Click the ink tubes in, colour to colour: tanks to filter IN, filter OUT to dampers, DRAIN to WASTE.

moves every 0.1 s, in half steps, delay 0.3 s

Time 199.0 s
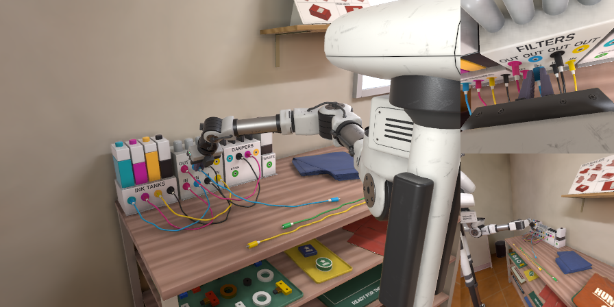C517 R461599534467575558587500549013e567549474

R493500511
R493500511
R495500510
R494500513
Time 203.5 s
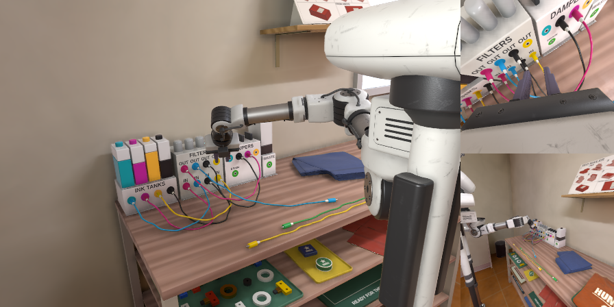C517 R488591528497576565600500504027e577539471

R577500484501540497500
R577500484499540498500
R579500483500542500500
R579498483500542500500
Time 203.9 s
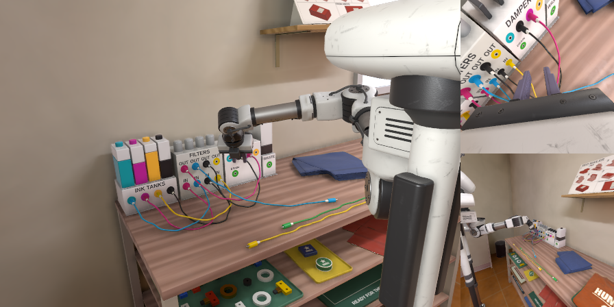C517 R504591525516576563597500476027e583537470

R578498481499540498500
R576500482499540498500
R576502482501540497500
R578502481502542499500e525492491
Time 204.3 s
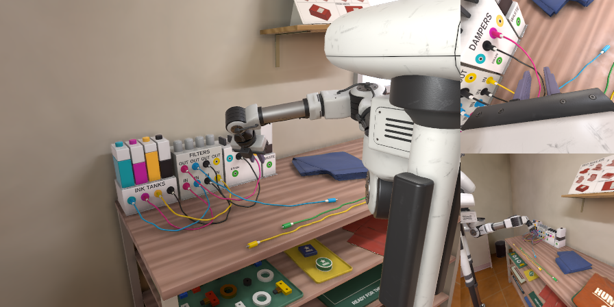C517 R520591522533576556586500449027e588536469

R578506479500542500500e523474486
R578512479499540498500e520472485
R575520478499540498500e521488488
R575532478499540498500
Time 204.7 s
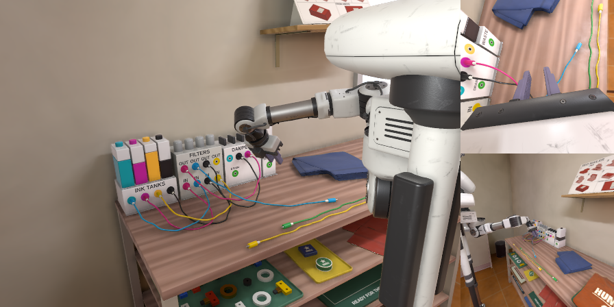C517 R536592518548575544568500426027e593534467

R573544479500540500500e523504494
R573556479502540499500e519502493
R573568479502540499500e520516497
R567570481499536498500
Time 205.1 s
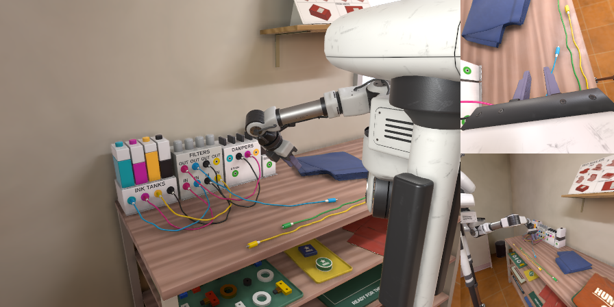C517 R551598513559575529544499410027e598533465

R554562484499530498500e513516500
R536544488500520500500e502500499
R519522493500512500500e497492499
R508510497
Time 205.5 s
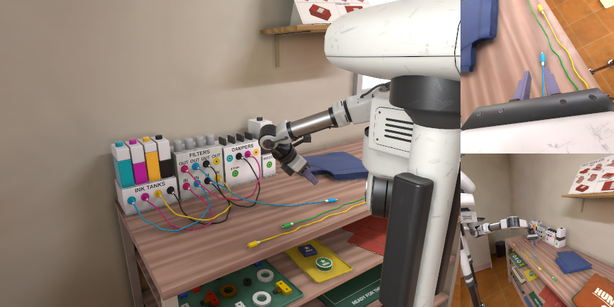C517 R565611510566574513520499402027e602536464

R504506499500502500500
hold
hold
R500500500
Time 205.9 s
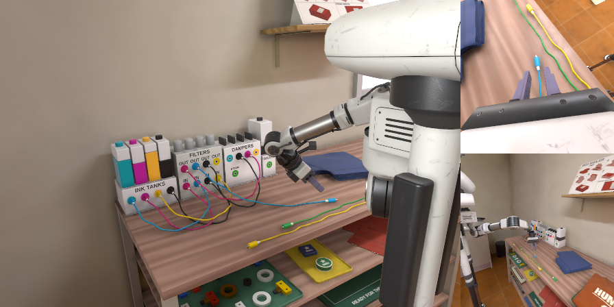C517 R567615509566574509515500401027e602536464

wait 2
R514512504500502500500
R530526507
R545538508500502500500
R547542507500502500500
R538542506
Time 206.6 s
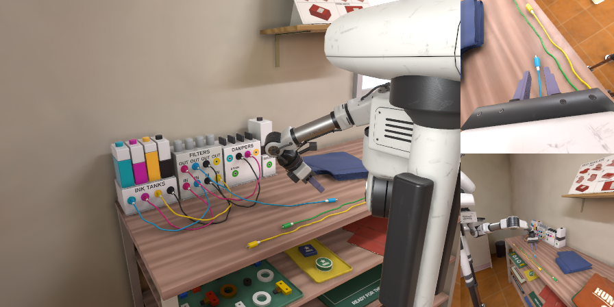C517 R569616509566574509514500401027e603537464

R523540505
R511530502
R504518501
R502508499
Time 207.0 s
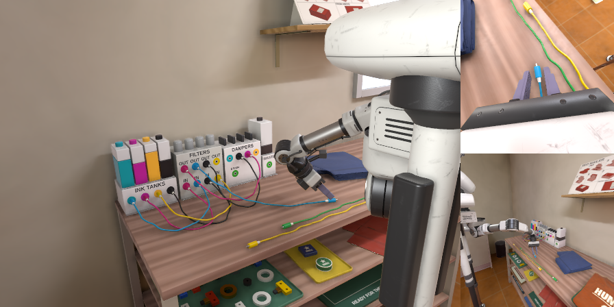C517 R578625511567574508513500401027e607541463

hold
hold
R500502500498500501473
hold
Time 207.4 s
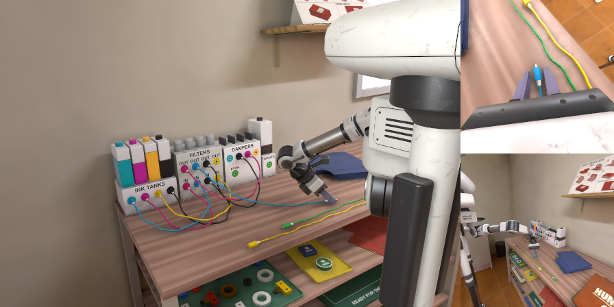C517 R579628511567574508512500401027e607542464

hold
hold
hold
hold
hold
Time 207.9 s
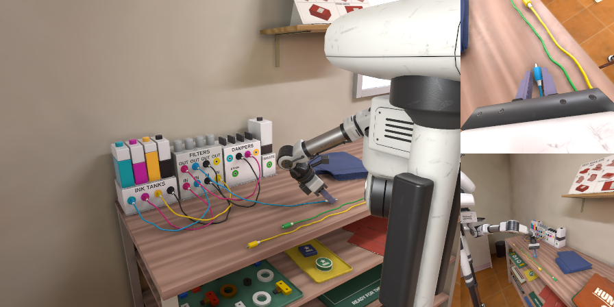C517 R579628511566574508513500401013e607542464

hold
R492484503500494500500
R482462508500486500500
R470436517500478500500
R460420520500472500500
R453410525500466500500
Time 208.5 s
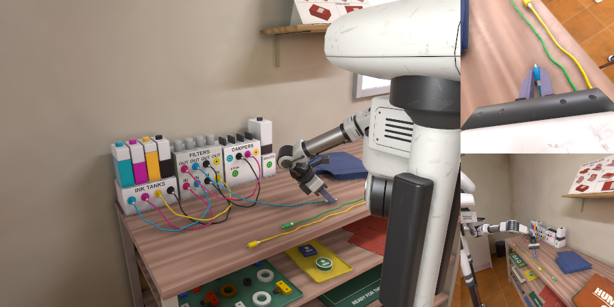C517 R578626511566574510515500401013e607540463

R448406527500462500500
R446414527500460500500
R446426527500460500500e499476490
R446442527500462500500e506502498
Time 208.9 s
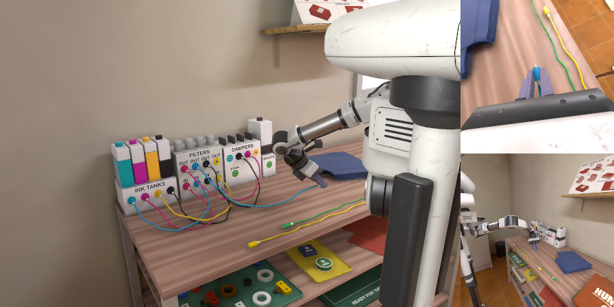C517 R569609516563574524536500407013e605529461

R446458527500462500500e505508502
R444474528500460500500e505520507
R443484526500460500500e505526509
R445494525501460502500e500518506
